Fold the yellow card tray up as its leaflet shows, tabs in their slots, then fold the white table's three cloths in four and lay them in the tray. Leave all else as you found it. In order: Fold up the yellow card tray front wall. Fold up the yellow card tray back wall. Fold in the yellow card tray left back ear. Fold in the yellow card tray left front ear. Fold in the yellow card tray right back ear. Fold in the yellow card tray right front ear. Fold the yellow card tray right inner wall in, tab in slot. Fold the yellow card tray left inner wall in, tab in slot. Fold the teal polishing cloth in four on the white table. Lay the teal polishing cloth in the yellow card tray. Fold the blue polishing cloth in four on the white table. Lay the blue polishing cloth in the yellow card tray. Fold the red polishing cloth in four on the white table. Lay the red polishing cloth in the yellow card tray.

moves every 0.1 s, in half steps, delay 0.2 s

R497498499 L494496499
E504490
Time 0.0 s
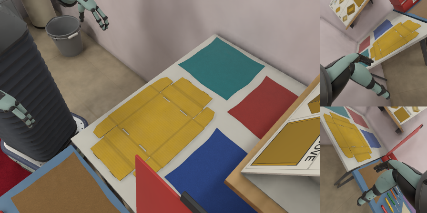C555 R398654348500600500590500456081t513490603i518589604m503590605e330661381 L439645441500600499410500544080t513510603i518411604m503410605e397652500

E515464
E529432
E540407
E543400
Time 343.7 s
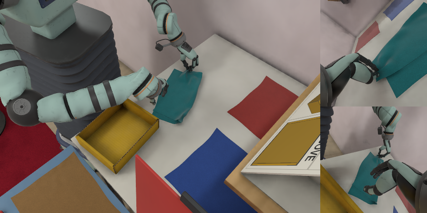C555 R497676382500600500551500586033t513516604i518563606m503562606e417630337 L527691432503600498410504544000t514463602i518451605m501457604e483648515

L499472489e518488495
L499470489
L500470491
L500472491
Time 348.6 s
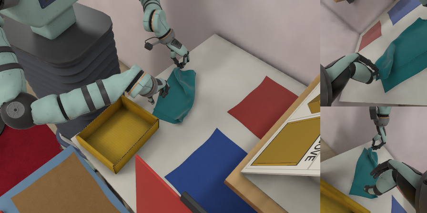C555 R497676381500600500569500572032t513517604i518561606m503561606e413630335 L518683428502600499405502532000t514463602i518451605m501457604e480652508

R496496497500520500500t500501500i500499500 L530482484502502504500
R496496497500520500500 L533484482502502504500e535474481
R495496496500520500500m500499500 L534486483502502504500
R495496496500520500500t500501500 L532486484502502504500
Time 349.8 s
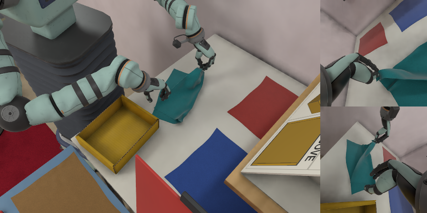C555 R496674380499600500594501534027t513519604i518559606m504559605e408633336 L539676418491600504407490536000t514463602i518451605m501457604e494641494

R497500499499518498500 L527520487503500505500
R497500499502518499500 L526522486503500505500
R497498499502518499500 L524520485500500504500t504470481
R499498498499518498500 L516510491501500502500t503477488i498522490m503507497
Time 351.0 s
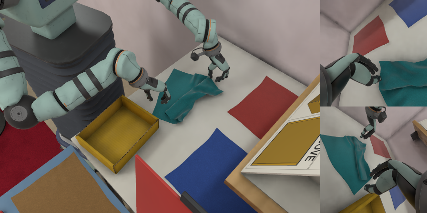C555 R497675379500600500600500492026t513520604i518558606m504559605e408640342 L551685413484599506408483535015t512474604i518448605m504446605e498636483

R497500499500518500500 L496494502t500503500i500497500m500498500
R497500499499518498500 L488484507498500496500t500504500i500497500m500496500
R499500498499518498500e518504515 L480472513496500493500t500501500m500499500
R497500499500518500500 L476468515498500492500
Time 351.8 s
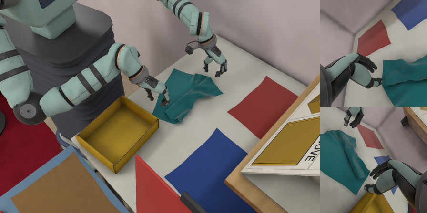C555 R497675379501600500594499465026t513520604i518558606m504559605e410645348 L547679415490599504407490536027t512481604i518441605m503441605e497639490

R497500499500518500500 L457502521499500494500
R497500499500518500500 L451508523499500494500
R497500499499518498500 L451510523500500496500
R499500498497518499500 L451510523498500496500
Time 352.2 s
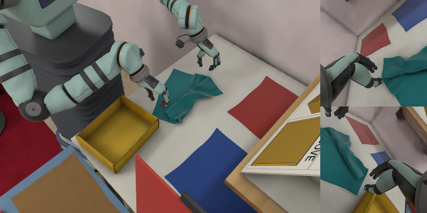C555 R497676379501600499588499452026t513520604i518558606m504559605e411647352 L541676420496600501407496536025t513480604i518442605m503442605e494642497

R499502498500516500500 L451510523498500496500
R497510499500510500500 L451510523500500496500
R496518497 L453510522500500496500
R496522497 L465514515
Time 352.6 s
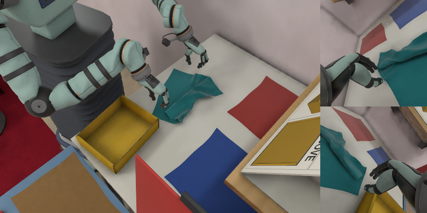C555 R498676378501600499581499441026t513520604i518558606m504559605e412650357 L531679425499600500407500536025t513480604i518442605m503442605e488647505

R498524496e511492496 L476520506
R498524496 L481522503
R498522496 L482520505e500498512
R497522499 L482520505
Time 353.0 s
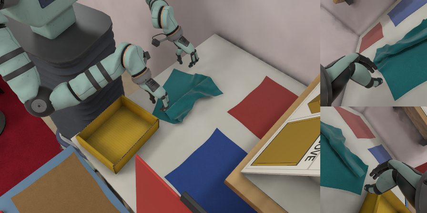C555 R498681378501600499580498440026t513520604i518558606m504559605e412650357 L523682428502600499407502536025t513480604i518442605m503442605e483650509

R497522499 L482520505
R497522499 L482520505
R498520496 L482518505
R498512496 L488512502
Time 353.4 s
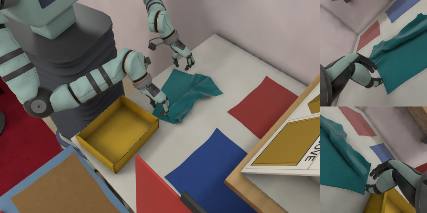C555 R498687378501600499580498440026t513520604i518558606m504559605e411650357 L520687430501600499407502536025t513480604i518442605m503442605e481651511

hold
hold
hold
R496506500 L497504499499500498500
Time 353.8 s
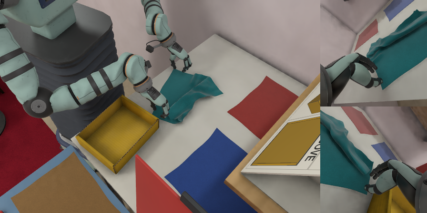C555 R498690377501600499580498440026t513520604i518558606m504559605e411650357 L518690430501600499407501536025t513480604i518442605m503442605e479652512

R494512501499500498500 L495512498
R494514501 L492514498499500498500
R496514500499500498500 L495514498500500496500
R496510500 L495510498
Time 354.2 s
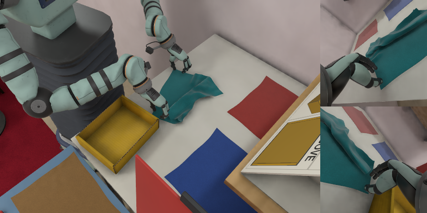C555 R498692378502600498580498440026t513520604i518558606m504559605e410651357 L518692430502600499407502536025t513480604i518442605m503442605e479652512

R496506500 L495506498500500500500
R497504499 L497504499
R497504499 L497502499
L497502499
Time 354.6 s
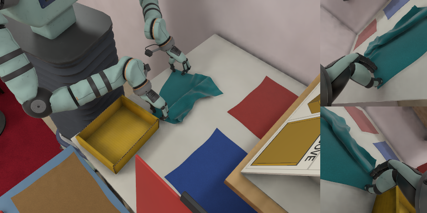C555 R498695378502600498580497440026t513520604i518558606m504559605e410651357 L517695430503600499407504536025t513480604i518442605m503442605e478653512

hold
Lt500501500
hold
Rt500502500i500499500m500498500 Lt500499500i500501500m500502500
Rt501508499i500494499m500497499 Lt501493499i500504500
Rt501517496i499488497m500494498 L497500499499500498500t500499500i500501500
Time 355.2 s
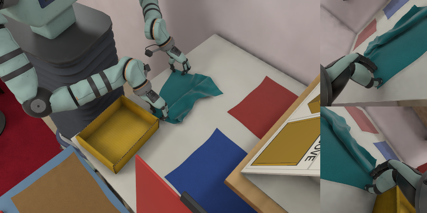C555 R498695378502600498580497440026t513520604i518558606m504559605e410651357 L517695430503600499407503536025t512480604i518442605m503442605e478653512

R497500499499500498500t503529489i499480493m500490496 Lt500496500i500502500m500501500
Rt504531484i499479490m500488495 Lt501485496i500509497m500506498
Rt503521489i499486493m500490497 Lt500498500i500503500m500503500
Rt502511495i499489496m500496500 Lt501493498i500505499m500503499
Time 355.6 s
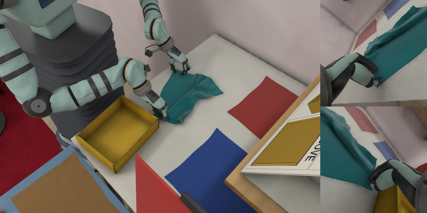C555 R498695378502600498580497440000t514539600i517545602m504550603e410651357 L517695430504600498407504536019t513476604i518444605m504444605e478653512

R497498499499500498500t500486506i498506503m500506504 L498498501499500498500t499505502i500497502m500499501
Rt499482509i498510505m500504504 Lt500499500i500501500m500501500
L496498500t502484494i499511496m500506498
R496500500t501487507i500503502m500501502 Lt504470484i499521490m500512495
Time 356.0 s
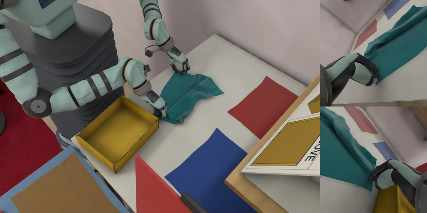C555 R498695378503600497580496440000t512546597i518543603m503546603e410651357 L518695430504600498407505536010t513470603i518448605m504447604e478653513

Rt501499501i499499500m500499500 L497498499501500497500t504471482i499520489m500512495
R496500500499500498500t501500501m500498500 Lt504480488i500516492m500507498
Rt501503501i500495500m500495500 Lt501511506i501497503m500498504
Lt501509507i501497503m501499504
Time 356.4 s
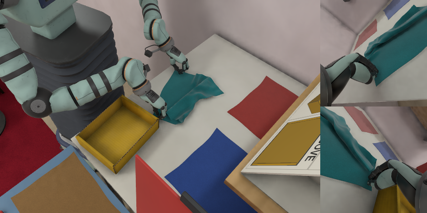C555 R498695378504600497580495440001t512534604i518548605m503548605e409651357 L518695430505600498407506536000t512457598i517454603m503456601e478653513

Rt500504500i500495500m500495500 Lt500507505i501500502m500500503
Rt500505499i500494499m500495500 L497500499499500498500t500500502i500504501m500504501
Ri500494498m500495500 Lt500497501i500506500m500505500
Rt501509497i499494497m500497498 Lt500496500i500507498m500506499
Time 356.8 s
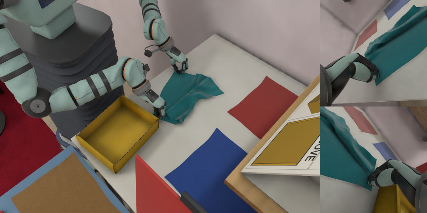C555 R498695378504600497580495440000t512536605i518544606m503543606e409651357 L518695430506600498407506536000t513464604i518452606m503455605e478653513

Rt503524489i498484493m501493495 Lt500493499i500506498m500503499
Rt506537478i497476487m501489492 L497502499t502479491i498517493m501508496
Rt507539475i497473484m502488492 Lt505465481i496525487m502512493
Rt508536476 Lt506461475i496527484m502515491
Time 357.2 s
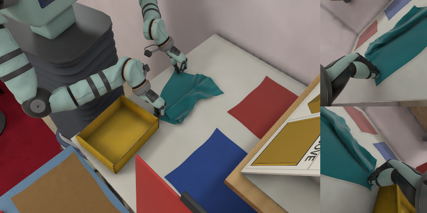C555 R498695378504600497580495440000t511540604i517542605m503540605e409651357 L517695430506600497407507536000t512463605i518456606m503459606e478653513

R497490499501500502500t506528482i498482489m501491494 L497490499502500504500t506469481i497522487m501510493
R497478499505498504500t503511494i499492496m501496498e520488498 L497480499502500508500t503485493i498511495m501505497
R498478501505488504500t502490501i500507501m500506501e518484488 L498480496502500508500t501507500i500496500m500495500
R497486504502478504500t501489502i500507501m501505501e514482481 Lt501510502i500494501m500496501
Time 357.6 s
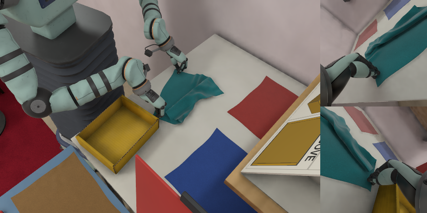C555 R498694378503600497580496440000t511544603i518539604m503540604e409651357 L518694430504600498407504536000t512456603i518460605m503461604e478653513

R497490506501472502500t501487502i498508501m500508501 L496496497t501511501i500493501m500493501
R497490506500470500500t501491502i500503500m500504501 L496494497i500496501m500496502
R495490507500470500500t501488502i500506500m500508501 L496496497t500513501i500495500m499491501
R495490507502470499500t500496501i500502500m500502501 L498496496t500506501i500498500m500497501
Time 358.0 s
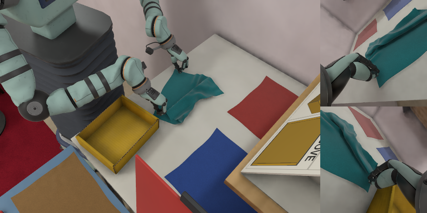C555 R498691379501600499589499454000t512536603i518547605m503545605e410648352 L518692430501600499407501536000t512462603i518453606m503457605e479653512

R497490506502470499500t500493500i499507500m500507500 L498496496t500507500i500495500m500493500
R497490506501470502500t500498500i499502500m500502500 L495496496t501501501i500499500m501498500
R498490508501468502500t500494500i500506500m500507500 Lt501506500i500494499m501493499
R497492506502468499500t500498500i500501500m500502500 L498496496t500501500i500499499m500499499
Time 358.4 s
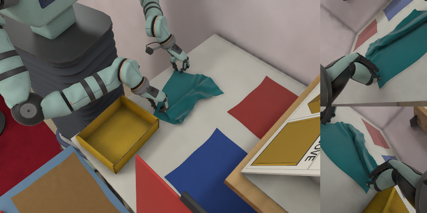C555 R497689381501600499597499476011t513528604i518551605m503551605e409644347 L518692429501600499407501536010t512472604i518449606m503450606e479653511

R497490506502470499500t500493500i500506500m500506500 Lt500506500i500494500m500494500
R495490507501470502500t500498500i500501500m500501500e520470482 L496496497t500502500i500499500m500499500
R495490507501470502500t500494500i500506500m500506500e521470484 L496496497t500507500i500494500m500493500
R497492506500470500500t500499500i500502500m500501500e520474487 Lt500501500i500499500m500499500
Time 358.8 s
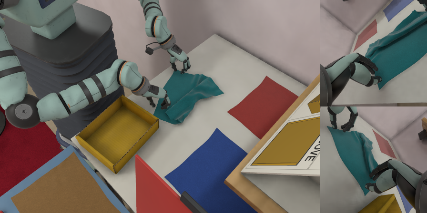C555 R497688383501600500600499500021t513523604i518556605m503556605e410639342 L518691429501600499407501536018t513476604i518445605m503445605e479653510

R497496504502470499500t500495500i500505500m500505500 L496496497t500506500i500494500m500494500
R496500505503470501500t500499500i500501500m500501500 Lt500501500i499499500m500499500
R495500503500470500500t500495500i500505500m500505500 L496496497t500506500i499494500m500494500
R495502503500470500500t500498500i500501500m500501500 L498496496t500501500i500499500m500499500
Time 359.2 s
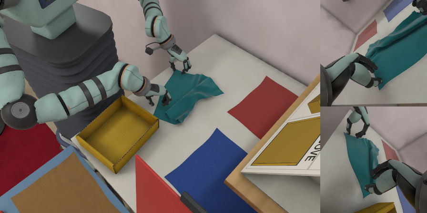C555 R497687384501600500597499523028t512519604i518560605m503560605e411634337 L517691428501600499407502536027t512480605i518441605m503441605e479653510

R495502503500470500500t500495500i500504500m500504500 Lt500506500i500494500m500494500e513490499
R496502502500470500500t500498500i500501500m500501500 L496496497t500501500i500499500m500499500
R495504503501470502500t500496500i500504500m500504500 L496496497t500506500i500494500m500494500
R495502503503470501500t500499500i500501500m500501500 Lt500501500i500499500m500499500
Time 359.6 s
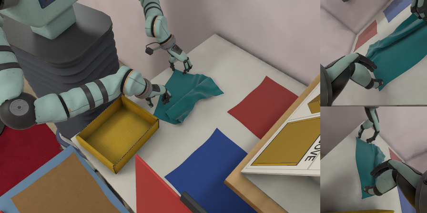C555 R497687385501600500589499545035t512515604i518563605m503563605e413629335 L518691428501600499407502536035t512484605i518437605m503436605e479652510

R495500503502470499500t500496500i500504500m500504500 L496496497t500506500i500494500m500494500
R497502504500470500500t500499500i500501500m500501500 Lt500506500i500494500m500495500
R496502505500470500500t501495500i500505500m500504500 L496500497i500495500
R496502505500470500500t501499500i500501500m500501500 L496502497
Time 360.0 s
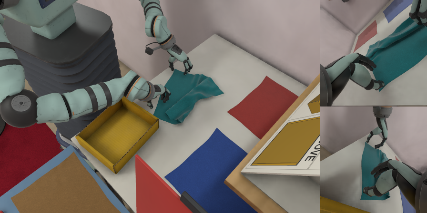C555 R496689386501600500577499564041t512512604i518566605m503566605e416625334 L517690427501600499407501536044t512489605i518432605m503432605e480652509

R495502503500470500500t500495500i500504500m500505500 L497504499
R495502503500470500500i500503500 L497504499
R495500503500480500500t500497500 L497502499
R496498500500492500500
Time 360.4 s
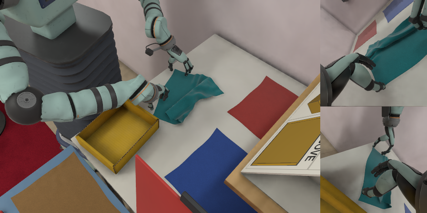C555 R496689387500600501560499580048t513509604i518570605m503570605e419624335 L518691427501600499407501536051t512492605i518429605m503429605e479652509

hold
hold
R501504497500496500500 L499500498501500502500
R504510495500490500500 L504504498
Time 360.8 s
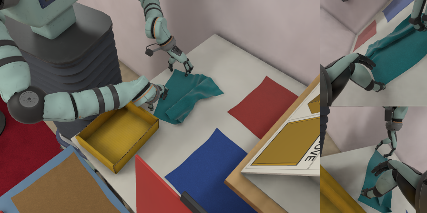C555 R496690387500600501554499584052t513507604i518571605m503572605e421624336 L518692427501600499407501536051t512493605i518429605m503429605e479652509

R504512495502488499500 L507504496
R503510496502488499500 L506504494
R503510494499488498500 L504504495
R503510496499490498500 L505504497
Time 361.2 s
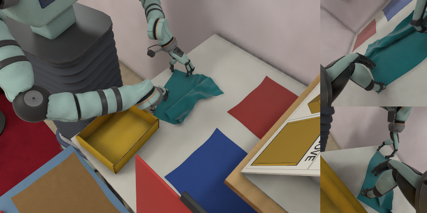C555 R498692386500600502548499588052t513507604i518571605m503572605e422626338 L519693426500600499407500536051t512493605i518429605m503429605e480652508

R499508498500494500500 L501504497
R497506499 L497504499
R497504499 L497504499
R497504499 L497504499
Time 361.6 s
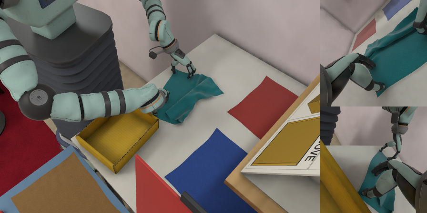C555 R499694385500600502542498591052t513507604i518571605m503572605e424627340 L520694426500600499407500536051t512493605i518429605m503429605e481652508

R495502498
R495502498
L497500499t501501500m500499500
hold
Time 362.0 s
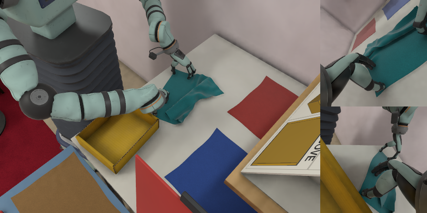C555 R499695385500600501542499591052t512507604i518571605m503572605e424628341 L520695426500600499407501536051t512493605i518429605m503429605e481652507

Rt500503500i500498500m500497500 Lt501498500i500502500m500502500
Rt501512500i500493500m501496500 Lt501488499i500507500m500504500
Rt502524497i499485499m501492499 Lt502475496i500515498m500508499
Rt502531493i499481497m500490498 Lt503467492i499521496m500512498
Rt502521494i500487497m500492498 Lt502477493i499515496
Rt500504498i500497499m500497499 Lt500495498i500504499m500504499
Rt499486504i500508502m500503501 Lt498515504i501490502m500496501
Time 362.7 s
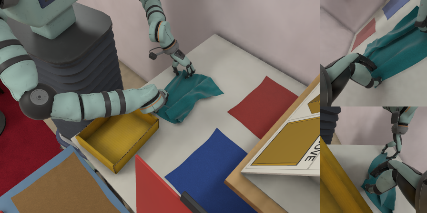C555 R499695385500600501542499591021t514527602i517558604m504564604e424628341 L520695426500600500407501536019t514471602i517443604m503436604e481652507

Rt498477505i500513502m500506502 Lt498525506i501485503m500492502
Rt499481504i500513502m500506502 Lt498522505i500487503
Rt499487502i501511501 Li500493501m500495501
Rt500490501i501505500 Lt500507501m500497501
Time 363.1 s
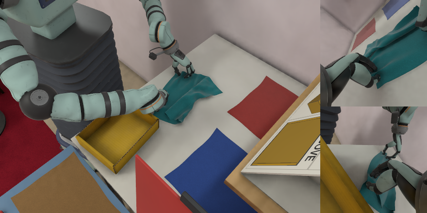C555 R499695385500600502542498591025t513524603i517559604m504564604e424628341 L520695426500600499407501536024t513475602i518440604m503437604e481652508

Rt500491500i500501500 Lt500505500m500497501
Rt500492500i500499500
Rt500493500 Lt500504500
Rt500498500i500497500m500498500 Lt500501500m500499500
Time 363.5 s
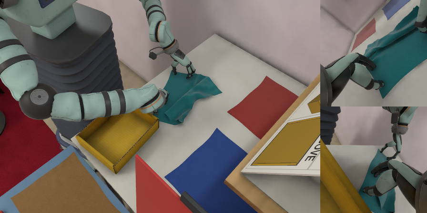C555 R499695386500600501543499591042t513513604i518569605m504567605e424628341 L520695426500600499407501536041t512487605i518433605m503433605e481652507

Rt500505500i500497500 Lt501492499i500505499m500502499
Rt501516498i500490499m500495499 Lt501482497i500510499m500505499
Rt502526494i499485497m500492498 Lt502474494i500515497m500508498
Rt503528492i499483496m500489497 Lt502477493i500514497m500509498
Rt501515496i500489498 Lt501489497i500508498m500507499
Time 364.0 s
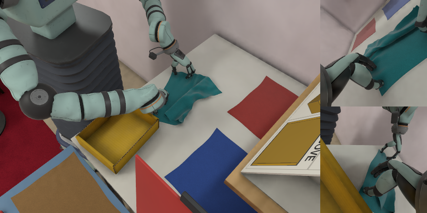C555 R499695385500600501543499591036t513516604i518564605m504565605e424628341 L520695426500600499407501536033t513482604i518438605m503435605e481652507

Rt500501501i500497500m500495500 Lt499501502i500502501m500504501
Rt499496503i500500501m500499501 Lt499505503i500499501
Rt499490503i500504501m500503501 Lt499510503i500495501m500498501
Rt499484504i500509502m500506502 Lt499514503i500491502m500496501
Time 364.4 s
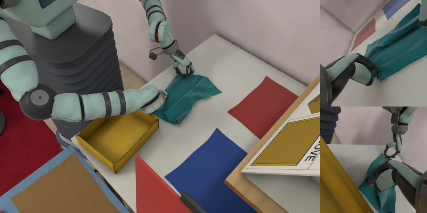C555 R499695385500600501543499591003t514537600i517551603m504554603e424628341 L520695426500600499407501536004t514464600i518449603m503444603e481652508

Rt499484503i501510502m500506502 Lt499515503i500491502m500495501
Rt499487502i501509501 Lt499510502m500495501
Rt499489501i501506501m500502500 Lt500506501i500496501
Rt500491501m500502500 Lt500504500
